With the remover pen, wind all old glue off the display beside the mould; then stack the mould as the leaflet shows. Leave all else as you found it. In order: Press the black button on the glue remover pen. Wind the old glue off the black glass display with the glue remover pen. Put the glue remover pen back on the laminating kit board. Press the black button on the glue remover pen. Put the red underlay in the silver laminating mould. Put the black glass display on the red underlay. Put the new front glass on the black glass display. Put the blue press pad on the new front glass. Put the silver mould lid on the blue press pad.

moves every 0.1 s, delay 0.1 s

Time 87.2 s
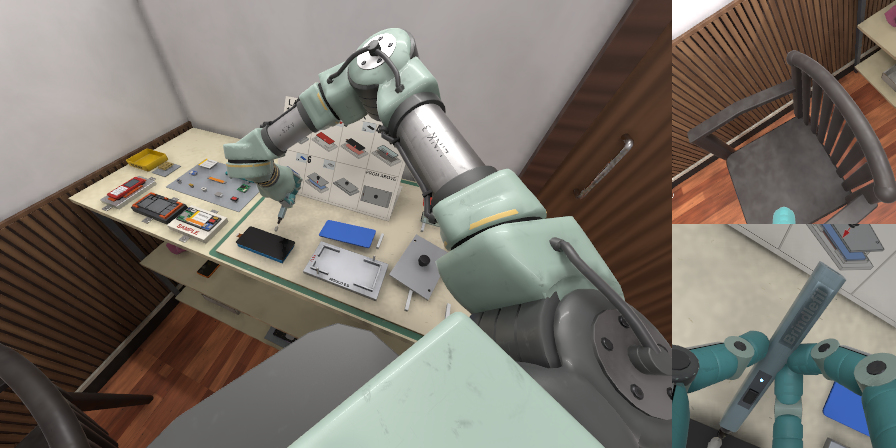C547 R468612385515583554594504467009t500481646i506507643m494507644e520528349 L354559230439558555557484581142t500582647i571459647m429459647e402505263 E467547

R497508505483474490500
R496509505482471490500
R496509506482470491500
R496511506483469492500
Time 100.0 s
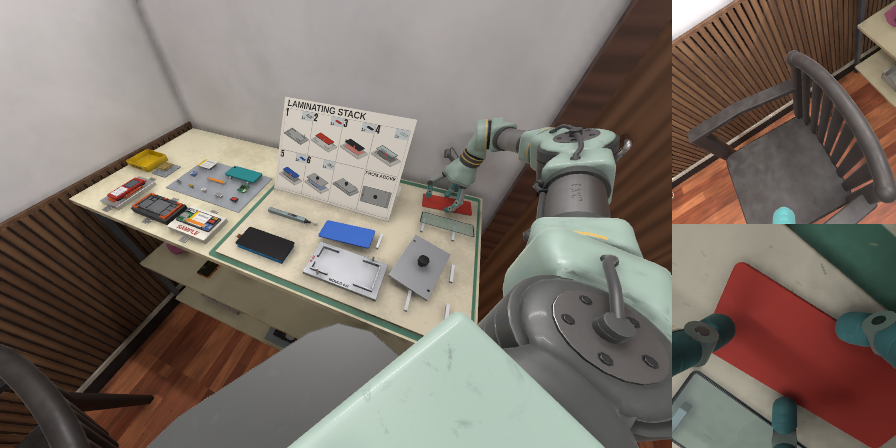C547 R588635408480598506594521472070t500458646i538523647m463523647e597555337 L353559230439558555557484581142t500582647i571459647m429459647e401506263 E467547

R499482498m504499499
R494477491
R486476479i495499499
R476478466i495498499m505498499
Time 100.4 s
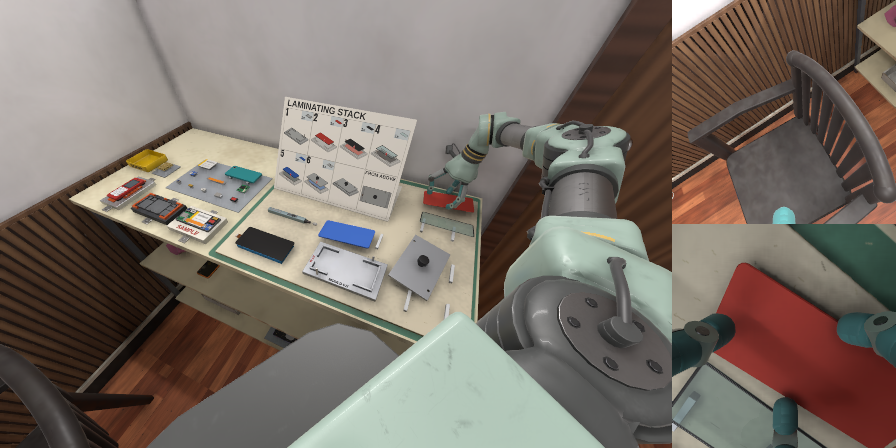C547 R587630406480598506594521472071t500458646i538523647m462523647e601552334 L353559230439558555557484581142t500582647i571459647m429459647e400506263 E467547

R469480456500501500500
R463482451500502500500
R459484450500502500500i494498499m506498499
R456486451500502500500
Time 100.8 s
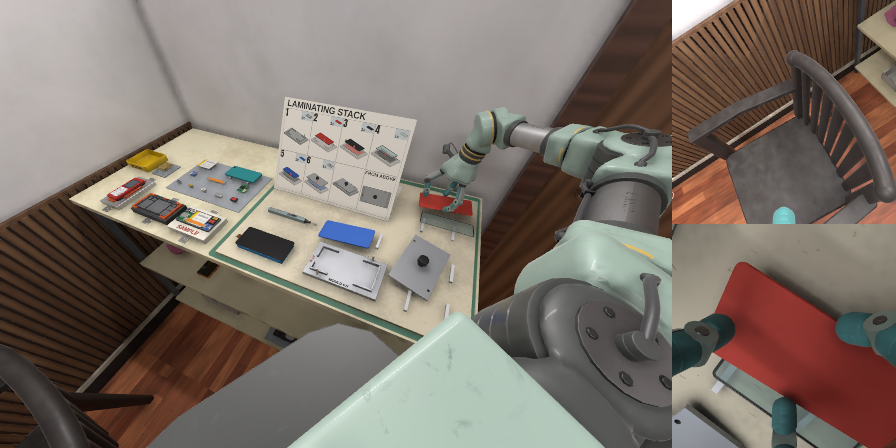C547 R577624393480598506593521470070t500458646i538522647m462522647e612552323 L353559230439558555557484581142t500582647i571459647m429459647e400506263 E467547

R454488452m506498499
R453490453500502501500
R452491454499502501500i493498499
R451492456499502501500m507498499
